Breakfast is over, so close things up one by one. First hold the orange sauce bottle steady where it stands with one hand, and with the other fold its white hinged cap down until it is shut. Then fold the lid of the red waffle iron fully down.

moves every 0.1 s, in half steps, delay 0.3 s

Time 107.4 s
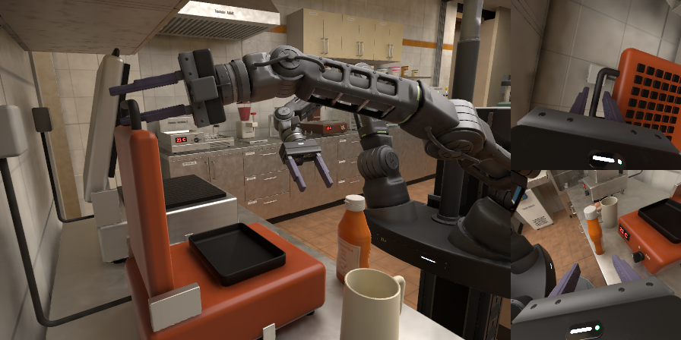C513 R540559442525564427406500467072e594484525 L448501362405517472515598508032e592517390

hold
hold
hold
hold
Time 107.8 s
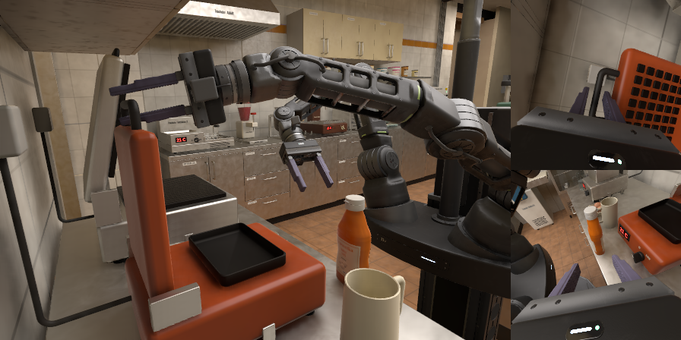C513 R540559442525564427406500467072e594484525 L448501362405516472515599508032e592517390

hold
hold
hold
L517498509504500496500
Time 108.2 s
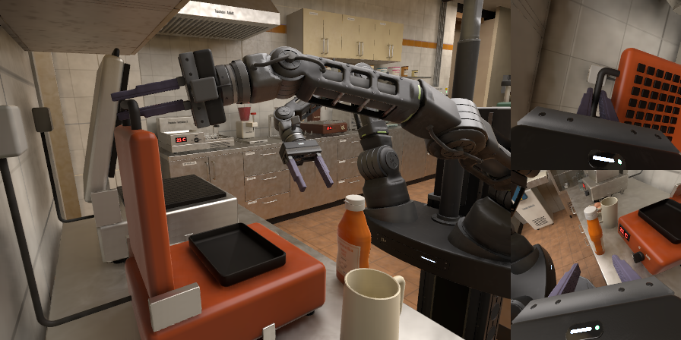C513 R540559442525564427406500467072e594484525 L448501362405517472515599508014e593517390

L540498523507500489500
L570504540513500483500
L593512552518500474500e572434472
R504498502 L601524560520500470500e570444476
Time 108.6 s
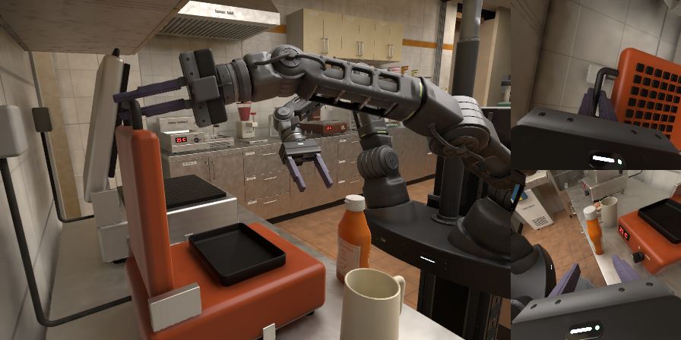C513 R539559442525564428406500467072e594484526 L449501363406519473517598509014e593516389

L601536560522500470500e565454482
L599548558521500468500e559462487
L595558556521500468500e549472490
L591570553521500466500
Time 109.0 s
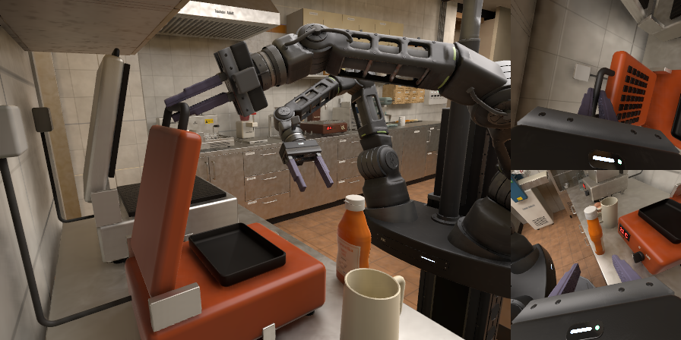C513 R540559442525564427406500467072e594484526 L467504374411538475534592519014e608502384

L584582549521500466500
L578592546523500464500
L572600542523500464500
L565604537521500464500
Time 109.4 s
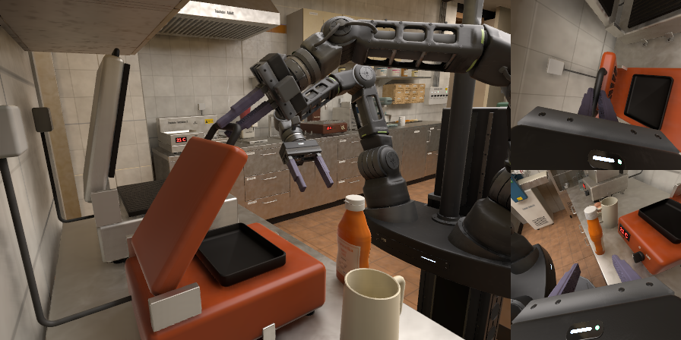C513 R540559442525564427406500467072e594484525 L487515385421558481552580530014e620494382

L559608533519500464500
L551612530519500466500e486516481
L544614526519500466500e476522478
L536608521517502466500e468526481
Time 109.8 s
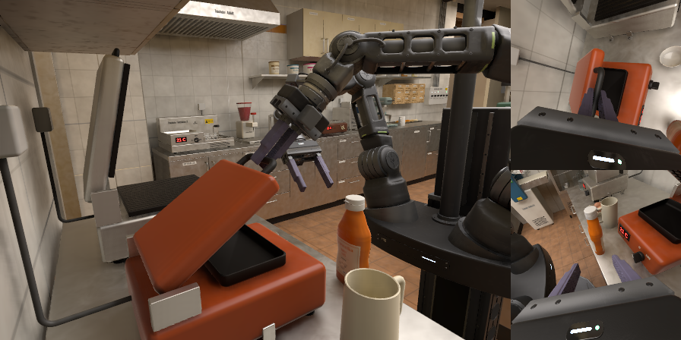C513 R540559442525564427406500467072e594484525 L502534394437577491568561541014e626492381

L527594516514502471500e466528483
L521576510510502477500
L515556507507502483500
L510538505505502486500
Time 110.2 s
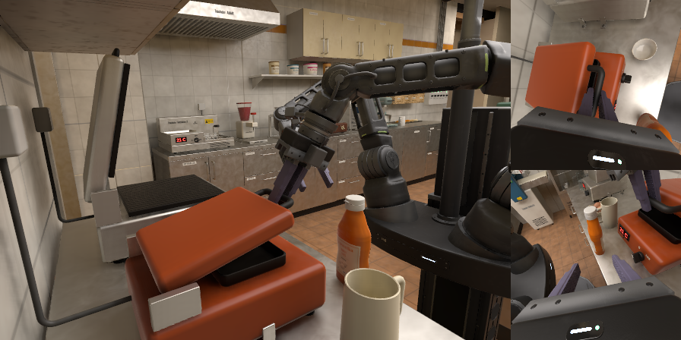C513 R540559442525564427406500467072e594484525 L510556399455589503579539548014e623496377

L510524505
L508518503501502492500
L508514503
L508514503
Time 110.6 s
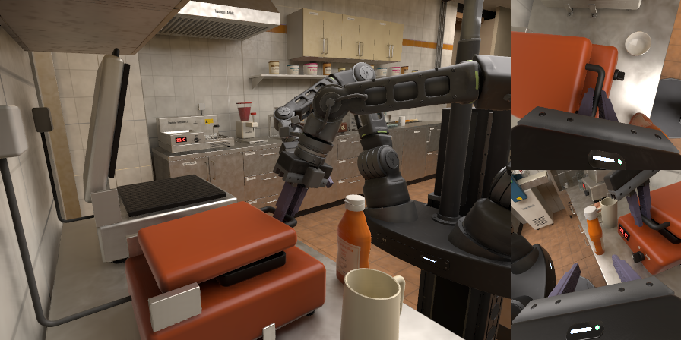C513 R540559442525564427405500467072e594484525 L511567400463593507582529550014e619500374

L508514503
L508514503
L506514503
L506516503
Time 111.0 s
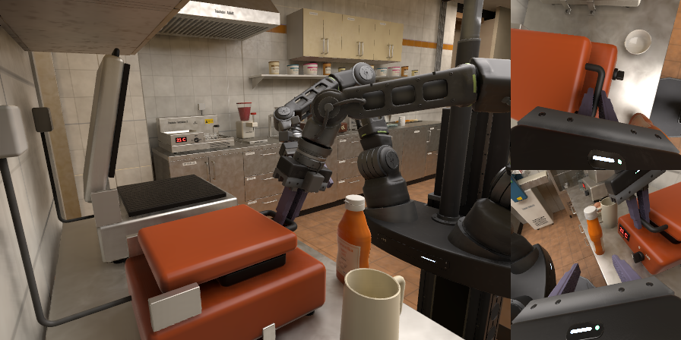C513 R540559442525564427406500467072e594484525 L511569400464593508582528550014e618500374

L508520503
L508522503
hold
hold
L508520503500502496518
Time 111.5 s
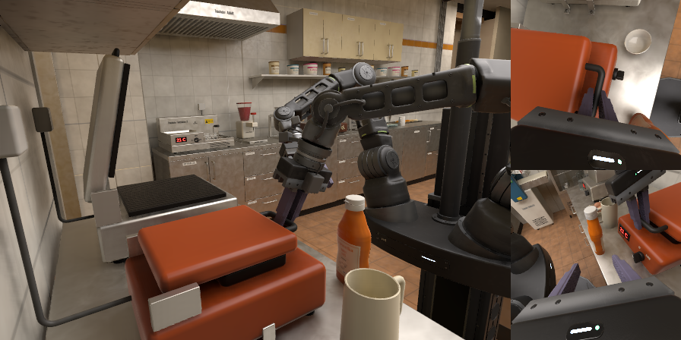C513 R540559442525564427406500467072e594484525 L511569400464593508582528550014e618500374

L508518503
L508516503
L508514503
L508510503
L502498502
L502492502
L504488500
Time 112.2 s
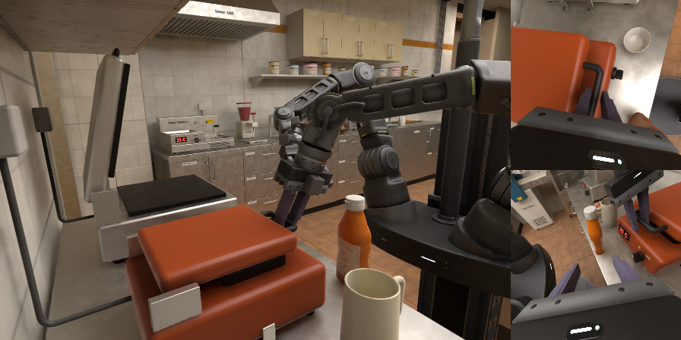C513 R540559442525564427405500467072e594484525 L512571400465593508583527550028e618501374

L514466497
L522440494498500502500
L528418494495500508500e543472506
L529408491491500515500e555466509
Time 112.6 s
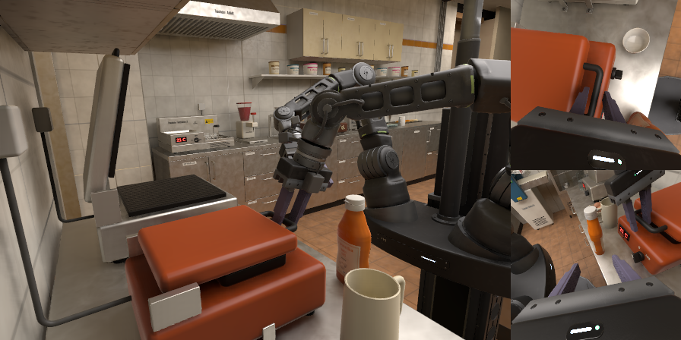C513 R540559442525564427406500467072e594484525 L512568400466594508583526549032e618500374

L525412490489500517500e555468513
L519426492491500515500
L512458497
hold
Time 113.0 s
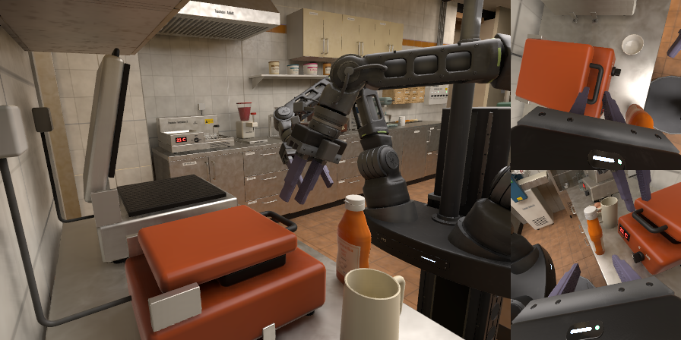C513 R540559442525564427406500467072e594484525 L518550398458591503580535548032e627494376

L502498500
hold
hold
hold
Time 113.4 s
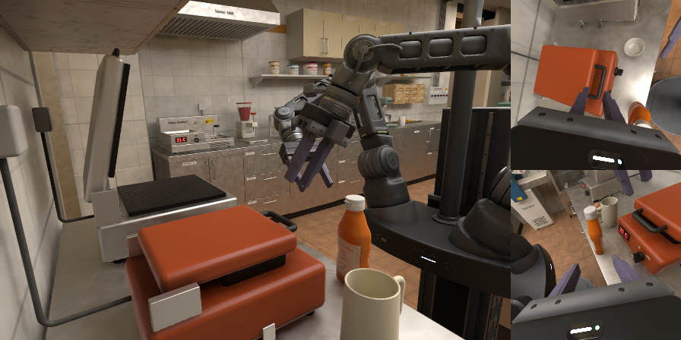C513 R540559442525564427406500467072e594484525 L520543398454589501579540547032e633491378

hold
hold
hold
hold
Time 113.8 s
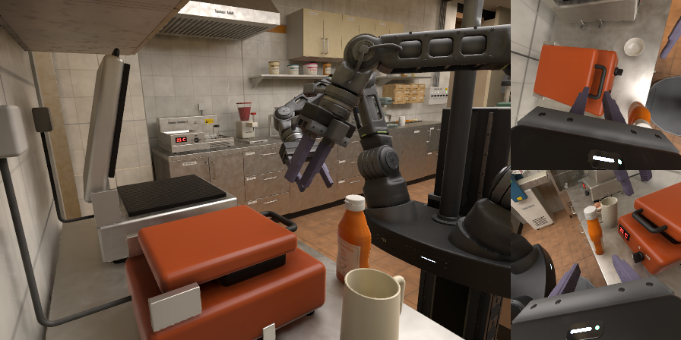C513 R540559442525564427406500467072e594484525 L520543398454589501579540547032e633491378

hold
hold
hold
hold
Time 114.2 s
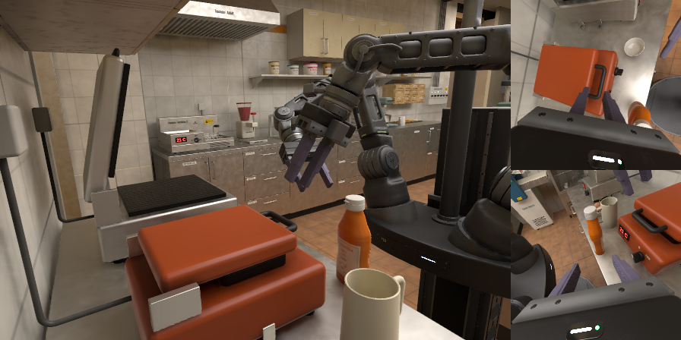C513 R540559442525564427406500467072e594484525 L520543398454589501579540547032e633491378

done
